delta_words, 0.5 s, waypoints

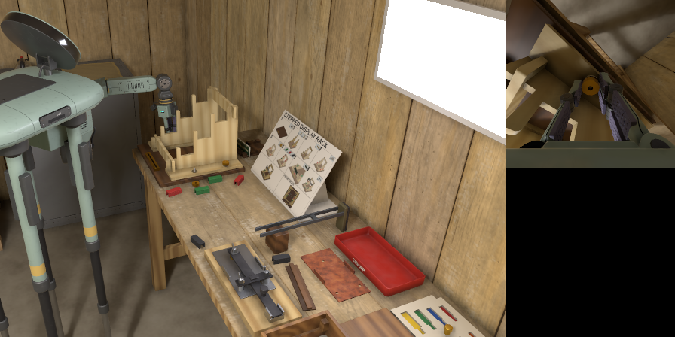R -346 990 2103, 10 99 -10, 36 6 93, 28. Base. Camera 1051, 2 48 88, 100 -4 0

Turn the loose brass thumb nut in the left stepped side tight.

R right 0 tipaway 6 cw 62 tipright 6 close 4 B500500500
